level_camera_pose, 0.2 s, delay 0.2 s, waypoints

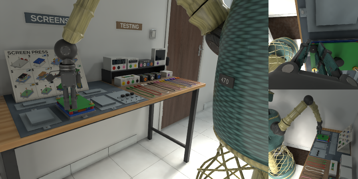R -272 285 704, 0 100 0, -36 0 93, 24. Base. Camera 349, 1 29 96, 100 -3 0
R432571426500600500464500593024 B500500500

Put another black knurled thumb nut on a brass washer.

R432571426500600499463500593030 B501500500
